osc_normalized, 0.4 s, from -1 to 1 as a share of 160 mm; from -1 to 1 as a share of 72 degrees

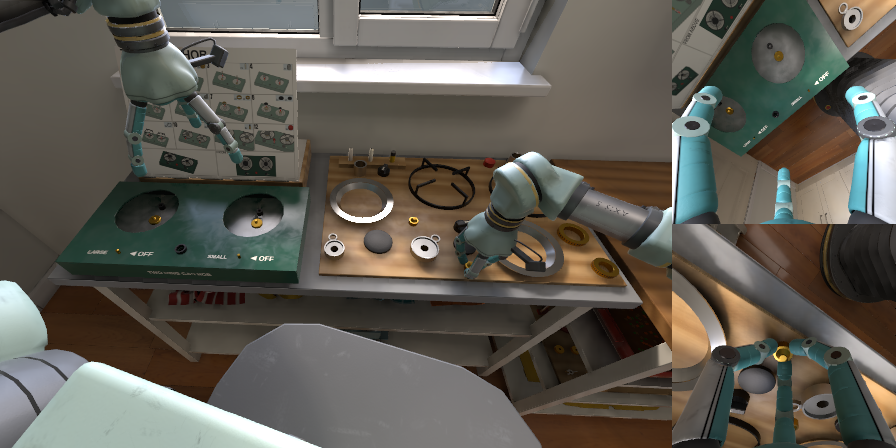R 515 -158 25, 0 0 -100, -32 95 0, 17, tips 0 -17 146, 13 8 146, -15 10 146. L 419 370 286, 0 0 -100, 0 -100 0, 142, tips 0 82 147, 71 -41 147, -71 -41 147. Base. Head 17 49. Camera 100 24 564, 62 19 -76, 29 -96 0

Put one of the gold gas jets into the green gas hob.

[0.006, 0.027, 0.234, -0.003, 0.001, 0.121, 0.97, 0.000, -0.013, 0.005, 0.018, 0.010, 0.011, -0.013, 0.011, 0.005, 0.000, 0.000, 0.000, 0.000, 0.000, 0.000, -1.00, 0.000, 0.000, 0.000, 0.000, 0.000, 0.000, 0.000, 0.000, 0.000, 0.000, 0.000, 0.000, 0.000, 0.000]
